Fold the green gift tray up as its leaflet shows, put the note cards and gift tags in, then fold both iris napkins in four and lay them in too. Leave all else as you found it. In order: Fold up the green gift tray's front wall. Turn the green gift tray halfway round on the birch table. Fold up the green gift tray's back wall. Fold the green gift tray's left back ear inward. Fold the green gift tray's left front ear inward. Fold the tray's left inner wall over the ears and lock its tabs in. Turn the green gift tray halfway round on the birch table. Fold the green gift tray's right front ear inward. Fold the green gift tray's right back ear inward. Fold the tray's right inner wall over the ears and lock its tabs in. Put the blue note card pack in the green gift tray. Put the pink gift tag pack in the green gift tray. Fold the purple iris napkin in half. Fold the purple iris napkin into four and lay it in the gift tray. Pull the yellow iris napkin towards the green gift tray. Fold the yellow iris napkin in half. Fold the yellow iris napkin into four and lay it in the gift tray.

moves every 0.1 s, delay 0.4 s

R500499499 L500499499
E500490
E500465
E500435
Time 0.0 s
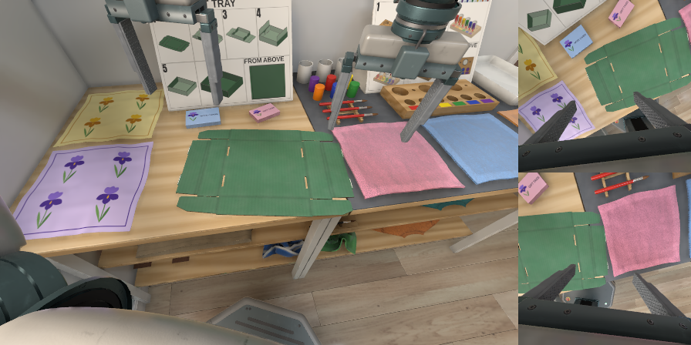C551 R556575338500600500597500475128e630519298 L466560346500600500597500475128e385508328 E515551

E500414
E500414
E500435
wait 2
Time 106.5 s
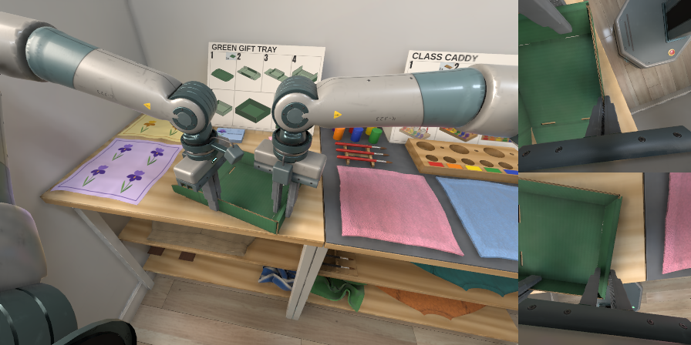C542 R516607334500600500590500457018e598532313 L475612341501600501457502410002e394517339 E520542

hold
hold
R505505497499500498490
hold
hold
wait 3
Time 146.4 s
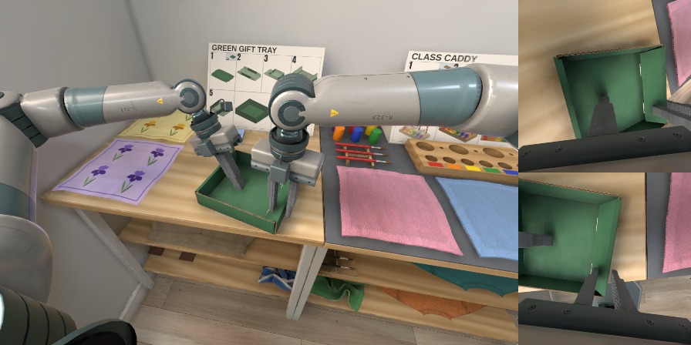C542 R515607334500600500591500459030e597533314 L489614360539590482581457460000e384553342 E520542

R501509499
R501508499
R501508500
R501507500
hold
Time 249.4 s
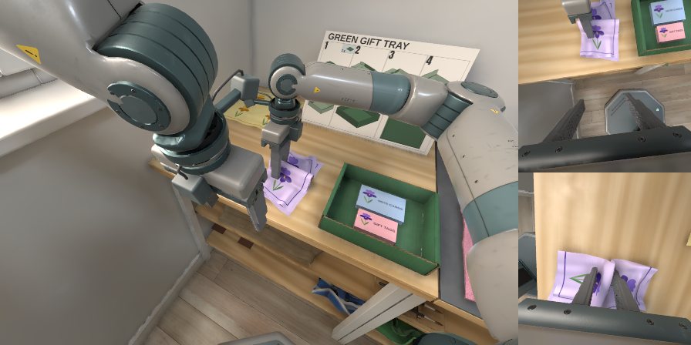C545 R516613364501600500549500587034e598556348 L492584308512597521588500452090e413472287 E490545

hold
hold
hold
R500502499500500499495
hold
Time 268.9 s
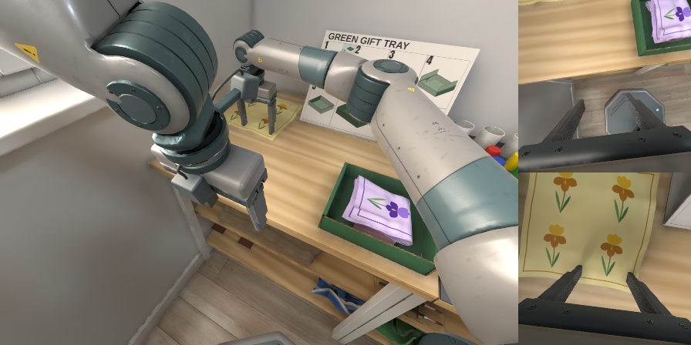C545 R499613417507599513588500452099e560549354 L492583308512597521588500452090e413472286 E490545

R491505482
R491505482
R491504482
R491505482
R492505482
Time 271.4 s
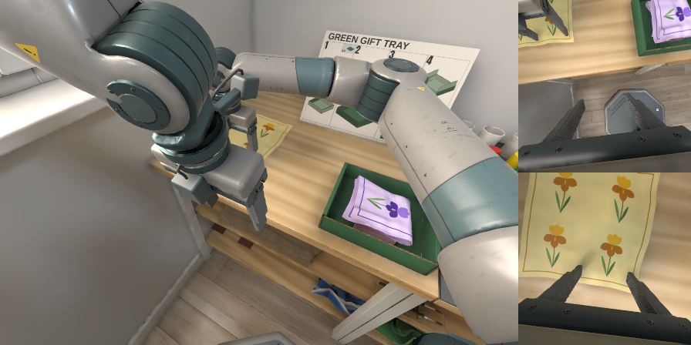C545 R486613380507599513588500452099e564549354 L492583308512597521588500452090e413472287 E490545

R499504479
R499504480
R500505480
R500504483
R500504489
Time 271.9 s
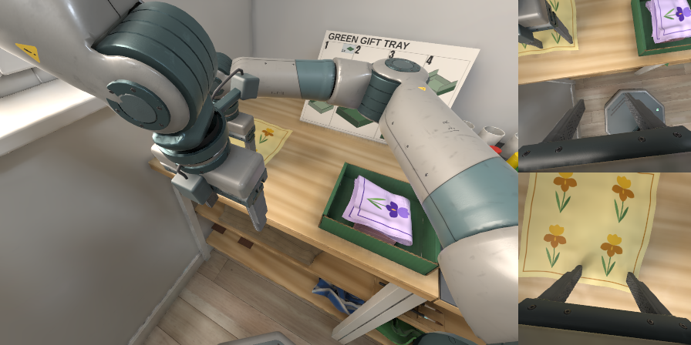C545 R485613372507599513588500452099e565548354 L492583308512597521588500452090e413472287 E490545

hold
hold
hold
R500493498
R500483499499500501500
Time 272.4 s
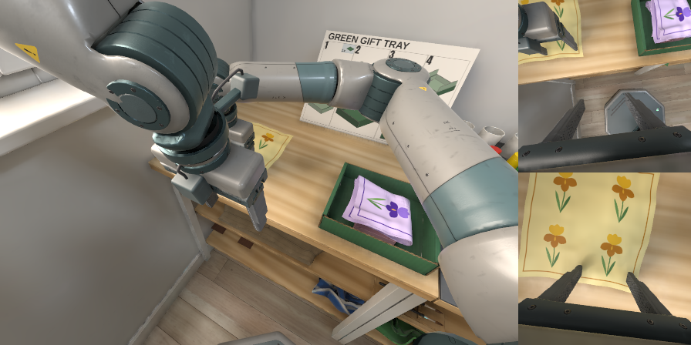C545 R485613366507599513588500452099e565548354 L492583308512597521588500452090e413472287 E490545

R500479506498500502500
R501482515497501502500
R502488525496501502500
R502491534496501502500
R502494538496501503500
R501496538496501503500
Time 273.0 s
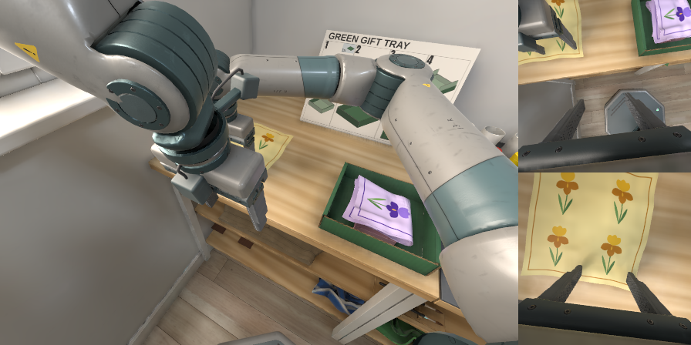C545 R485608367505599511588500452099e566546354 L492583308512597521588500452090e413472286 E490545

R502500535497501503500
R502503532497501502500
R502508531498500502500
R501510529498500502500
R501509520
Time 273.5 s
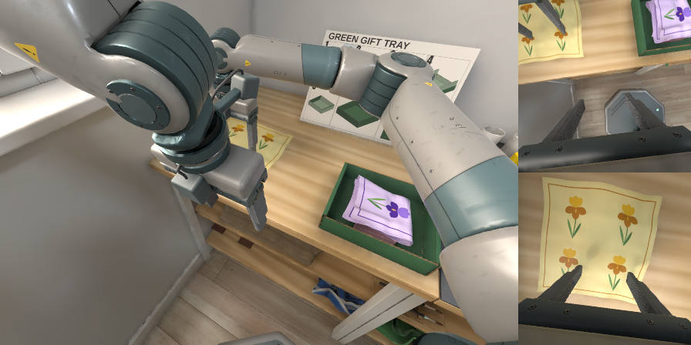C545 R485605380502600504587500451099e565546354 L492583308512597521588500452090e413472286 E490545

hold
hold
hold
R500502499500501500500
R500506499
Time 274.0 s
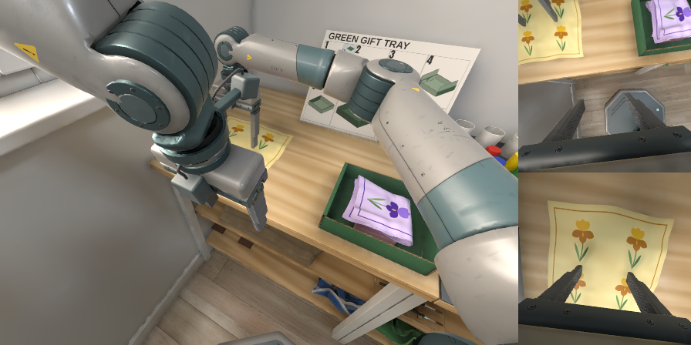C545 R486608394499600499587500451099e561549354 L492583308512597521588500452090e413472286 E490545

R500510498500501500500
R500510498
R500506498
hold
hold
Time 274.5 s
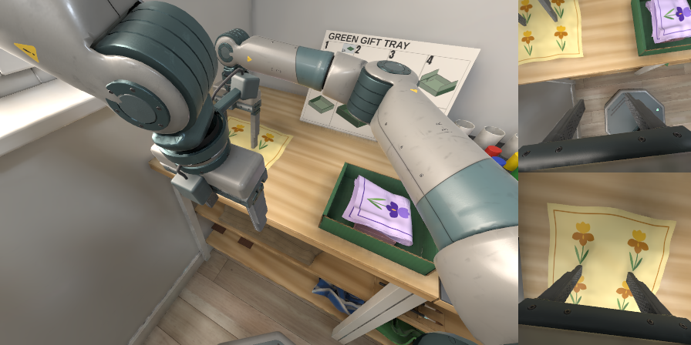C545 R486609395499600499587500450099e561550354 L492583308512597521588500452090e413472286 E490545

hold
R500500499
R500501499
R500503499
R500503499
R500503499
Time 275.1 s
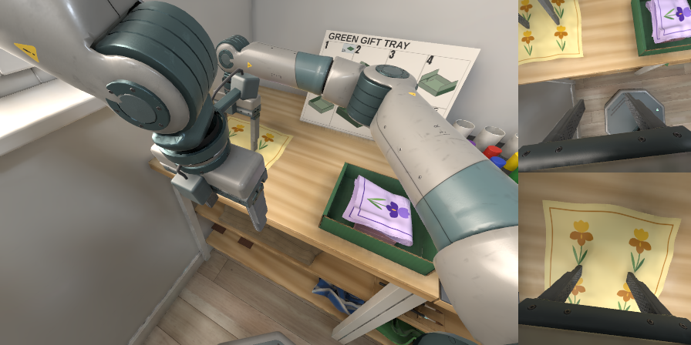C545 R486612394499600500586501450099e561551354 L492583308512597521588500452090e413472286 E490545

hold
hold
hold
R500502499
hold
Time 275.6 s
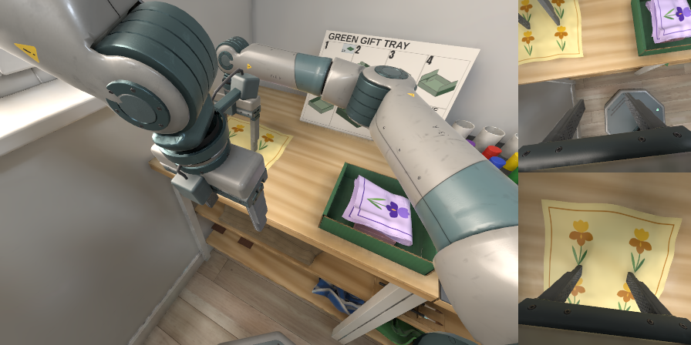C545 R486613395500600500586500450099e561552354 L492583308512597521588500452090e413472286 E490545

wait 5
R500503499
hold
hold
R500502499500500501497
hold
hold
hold
R499503499500500500495
hold
R500502498
R500502498
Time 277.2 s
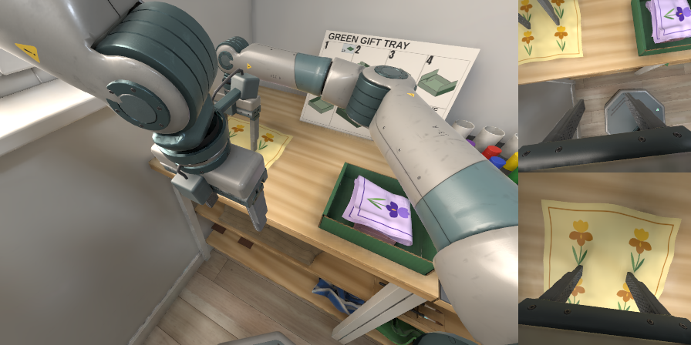C545 R486613395500600499586500449096e561552354 L492583308512597521588500452090e413472286 E490545

R500502498500500501496
hold
hold
R499503499
R499503499500500500496
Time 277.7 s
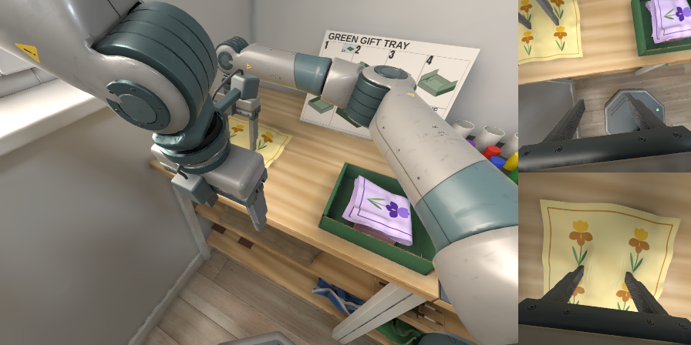C545 R486613394500600500586500449088e561552354 L492583308512597521588500452090e413472286 E490545

hold
hold
R500502498
R500502498500500501496
hold
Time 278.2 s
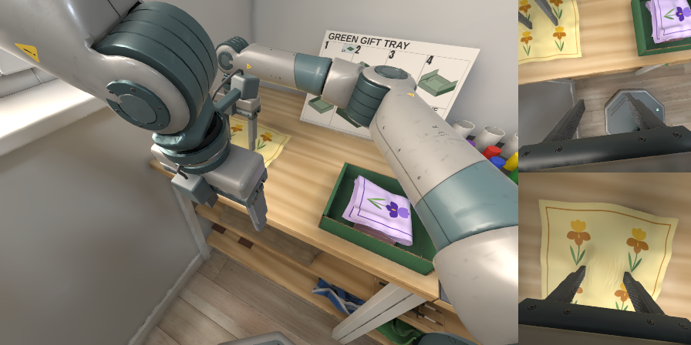C545 R486613395500600500586500449084e560552354 L492583308512597521588500452090e413472286 E490545

hold
R499503499
hold
hold
R499502499500500501495
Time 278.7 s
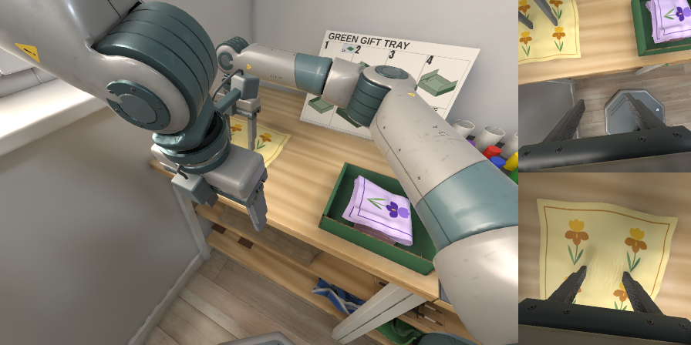C545 R486613394500600500586500449080e561552354 L492583308512597521588500452090e413472286 E490545

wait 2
R500503498
R500503498500500500496
hold
R499502499
hold
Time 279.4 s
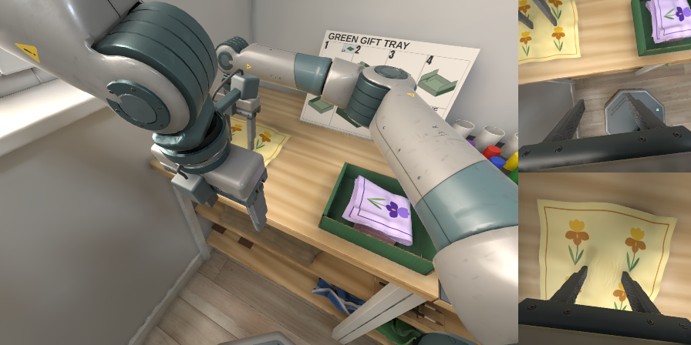C545 R486613394500600500586500449076e561552354 L492583308512597521588500452090e413472286 E490545

R499502499500500501495
hold
R499503498
hold
R499502498500500500496
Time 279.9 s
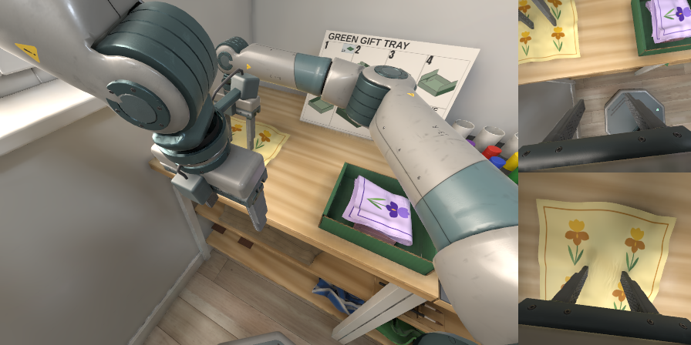C545 R486613394500600500586500449068e561552354 L492583308512597521588500452090e413472286 E490545

hold
hold
hold
R500503499500500501495
hold
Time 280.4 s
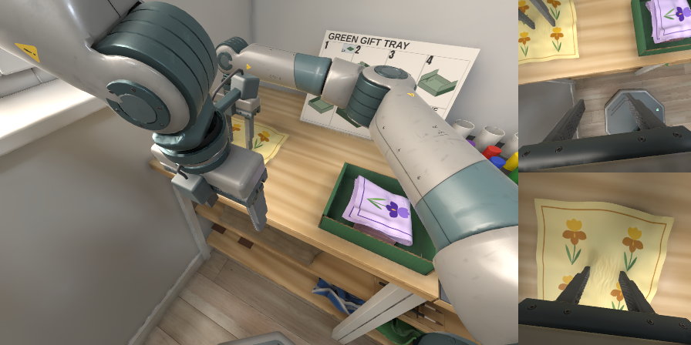C545 R486613394500600500586500449064e560552354 L492583308512597521588500452090e413472286 E490545

hold
R499502499
R499502499500500500496
hold
hold
R500503498
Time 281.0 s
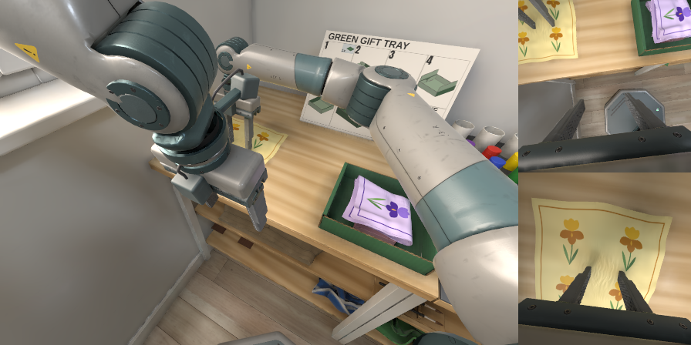C545 R486613394500600500586500449060e561552354 L492583308512597521588500452090e413472286 E490545

R500503498500500501496
hold
hold
R499502499
hold
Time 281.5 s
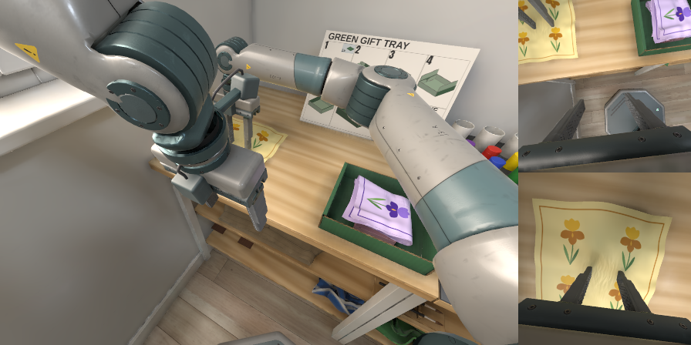C545 R486613394500600500586500449053e560552354 L492583308512597521588500452090e413472286 E490545

hold
R499499499
R499495499500500501523
R497492500
R494490502500500500540
R489490506500500500534
R486492509500500499500
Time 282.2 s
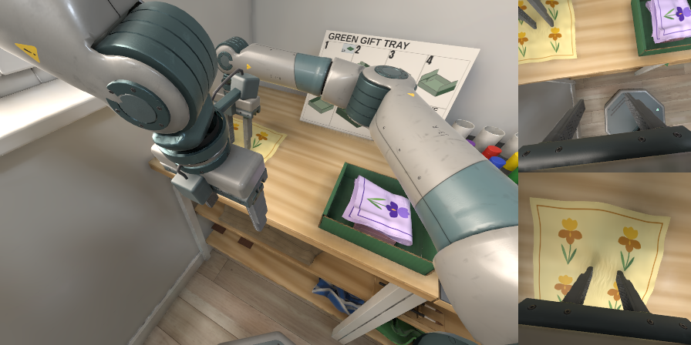C545 R485613394499600500586500449059e561552354 L492583308512597521588500452090e413472286 E490545

R489498508
R494503503
R499507500
R500507499
hold
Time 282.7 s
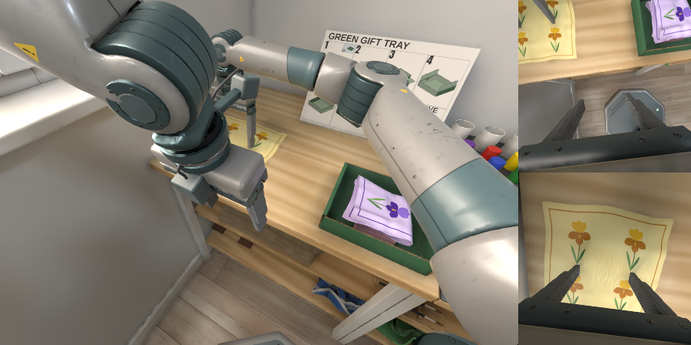C545 R481610397500600499586500449109e554549354 L492583308512597521588500452090e413472286 E490545

R500502499
hold
hold
hold
hold
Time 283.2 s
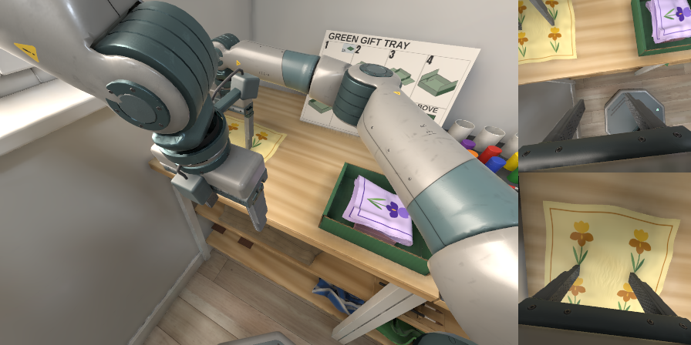C545 R481612397500600499586500449109e553551354 L492583308512597521588500452090e413472286 E490545

R500501499
R500503499
R501504499
R501504499
R501505499
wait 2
R500504499
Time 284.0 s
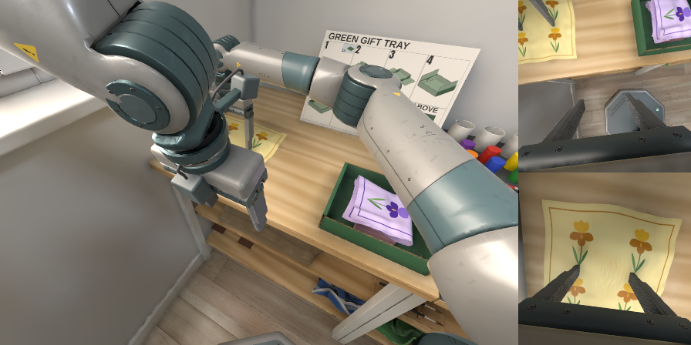C545 R481613397500600500586500449109e554551354 L492583308512597521588500452090e413472286 E490545

hold
hold
hold
hold
R501503499
hold
R501504499
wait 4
R501504499500500500496
hold
hold
hold
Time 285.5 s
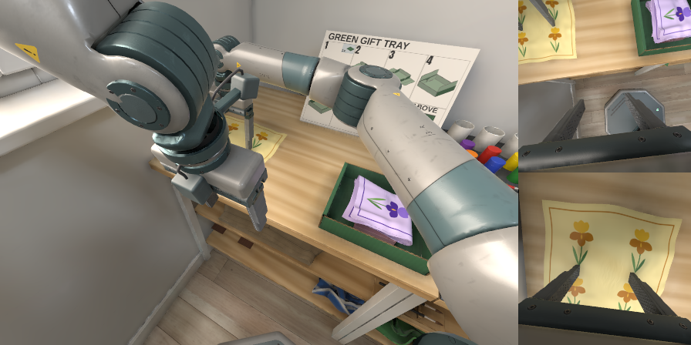C545 R481613397500600500586500449109e554551354 L492583308512597521588500452090e413472287 E490545

R500503499500500500496
hold
R501504500
hold
R501504500499500500495
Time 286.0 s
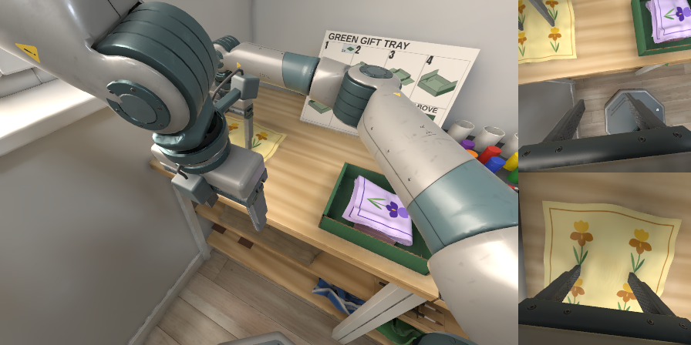C545 R481613397500600500586500449106e554551354 L492583308512597521588500452090e413472287 E490545

hold
hold
hold
R501504499500500500496
hold
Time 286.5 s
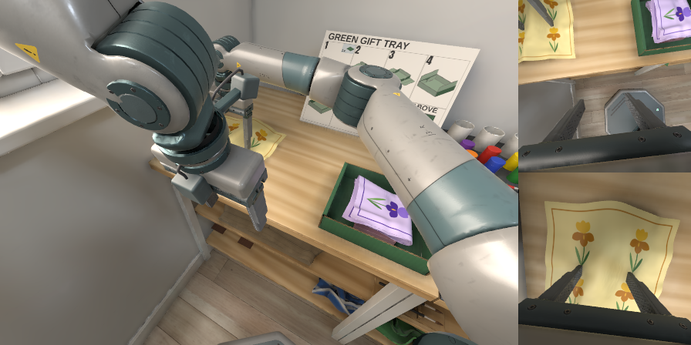C545 R481613398500600500586500449098e554552354 L492583308512597521588500452090e413472287 E490545

hold
hold
R501503499500500500495
hold
hold
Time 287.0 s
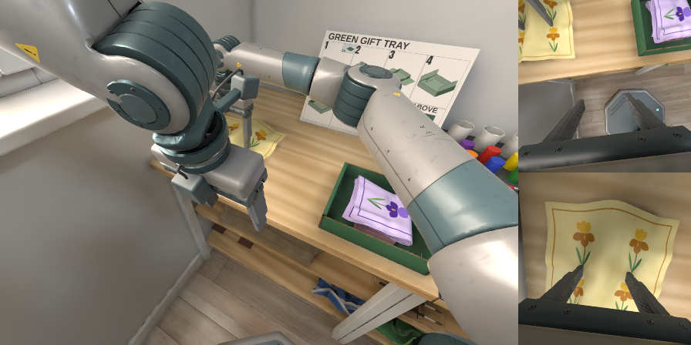C545 R481613398500600500586500449094e554552354 L492583308512597521588500452090e413472287 E490545

R500504499
hold
hold
R501504500500500500495
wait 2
R501503499
R501503499500500500495
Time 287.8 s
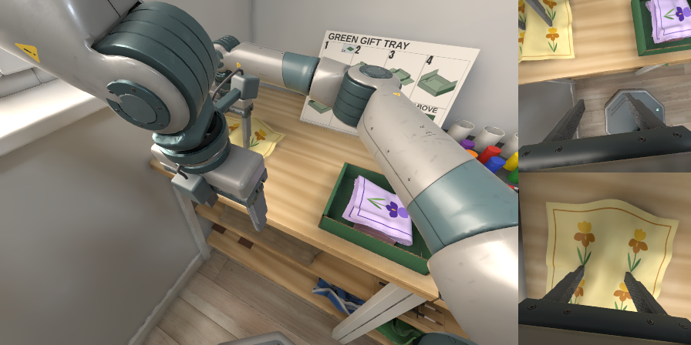C545 R481613398500600500586500449090e554551354 L492583308512597521588500452090e413472287 E490545

hold
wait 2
R500504500500500500495
hold
R500503500
hold
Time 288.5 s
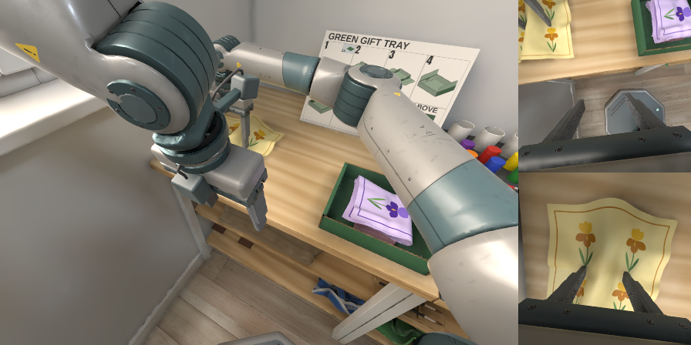C545 R481613398500600500586500450081e554551354 L492583308512597521588500452090e413472286 E490545

R501503499500500500495
R501504499
hold
R501503499
R501503499499500500495
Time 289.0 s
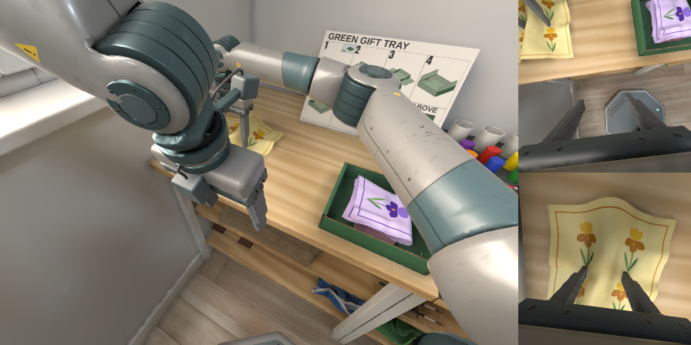C545 R481613398500600500586500450072e554551354 L492583308512597521588500452090e413472287 E490545

hold
hold
R501504499
R501504500500501500495
hold
hold
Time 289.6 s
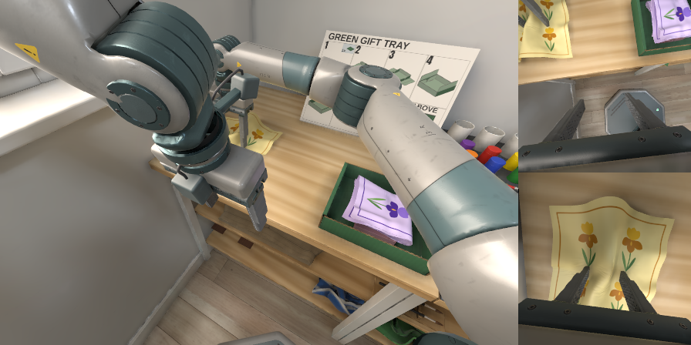C545 R481613398500600499586500450067e554551354 L492583308512597521588500452090e413472286 E490545

R500503499
R500503499500500500495
hold
R501504499
hold
